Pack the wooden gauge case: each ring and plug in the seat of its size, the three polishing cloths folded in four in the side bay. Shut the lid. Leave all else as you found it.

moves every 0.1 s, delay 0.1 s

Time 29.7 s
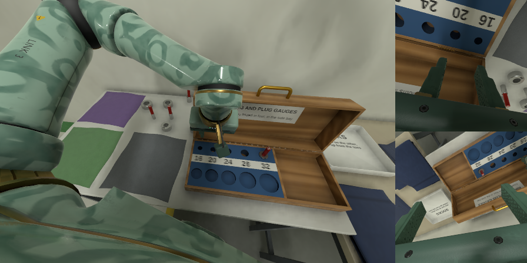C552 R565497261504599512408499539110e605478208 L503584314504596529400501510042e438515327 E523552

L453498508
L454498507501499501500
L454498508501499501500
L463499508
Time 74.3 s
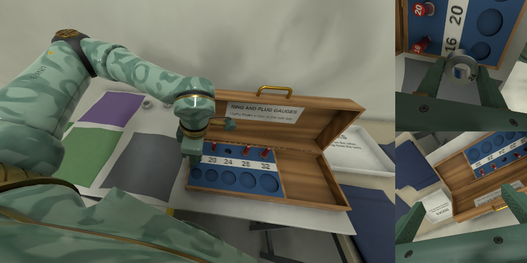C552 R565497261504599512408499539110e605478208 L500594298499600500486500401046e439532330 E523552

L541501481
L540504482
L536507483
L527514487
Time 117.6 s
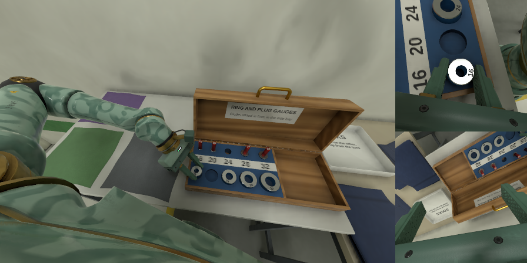C552 R565498261504599512408499539110e605479208 L499607291559574469453500412036e396550315 E523552

L500502500
hold
hold
L500501499499500500512
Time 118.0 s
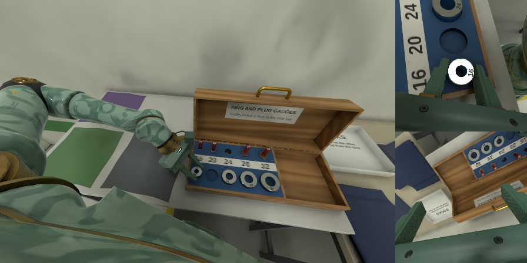C552 R565498261504599512408499539110e605479208 L499608291559574469453501412036e396550315 E523552

hold
L500501500
hold
hold
hold
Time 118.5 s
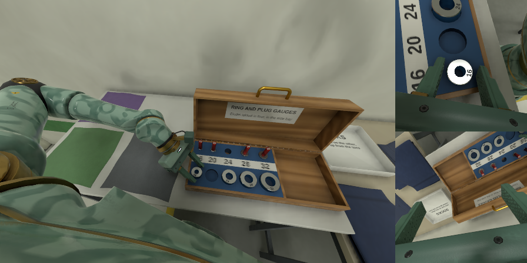C552 R565498261504599512408499539110e605479209 L499608291560574468453500412047e396550315 E523552

L496493503
L492485506500500501504
L486478510501499500500
L481476516500498500503
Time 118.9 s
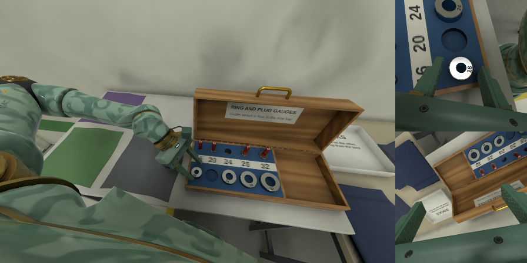C552 R565498261504599512408499539110e605479208 L495603294559574469453500412051e392547312 E523552

L475481524500496500500
L471490530500495501504
L470496533500494501500
L472497535500493501500
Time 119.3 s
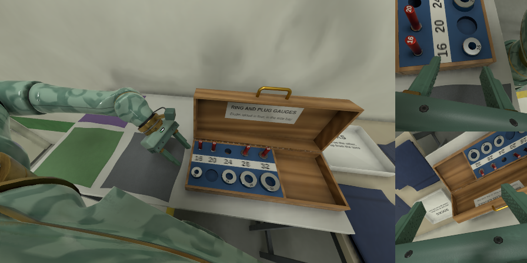C552 R565498261504599512408499539110e605479208 L483597305561575473460500408058e381542302 E523552

L477499539500493500500
L484502542500493500503
L492505544500493501500
L499506545501494501500
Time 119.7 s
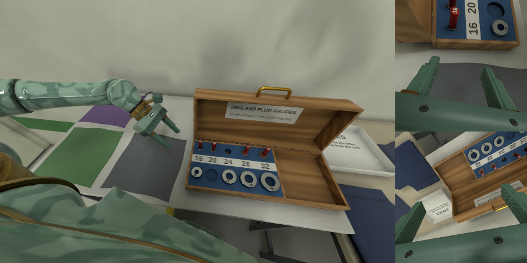C552 R565498261504599512408499539110e605479209 L476597323564574479469500405061e380542300 E523552

L503507545501494501500e516500519
L504508545500494500500
L504507546501494500500
L504508546501494500500
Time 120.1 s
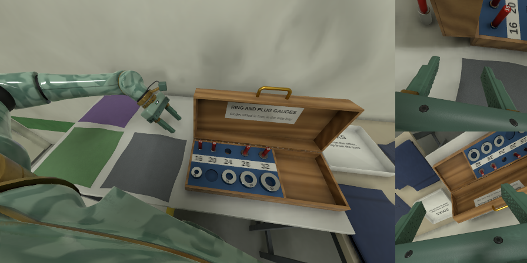C552 R565498261504599512408499539110e605479208 L477600342565574485477500403061e386542307 E523552

L508509545501494501500
L512510544501494501500
L518511540501495500500
L524513535
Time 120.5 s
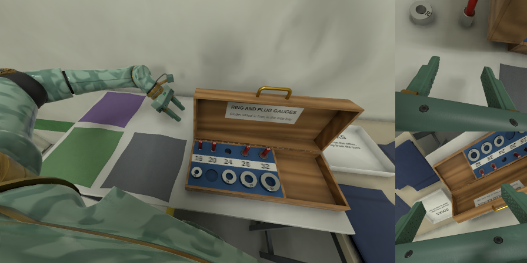C552 R565498261504599512408499539110e605479208 L482604361566575490485500401061e397546316 E523552

L529514530
L531514525501499501500
L529512520
L524510516
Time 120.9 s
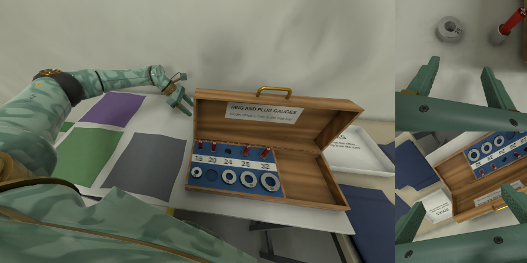C552 R565498261504599512408499539110e605479208 L494610372566575490486500401061e413550324 E523552

L518507512
L513505509
L507503504
L503501501
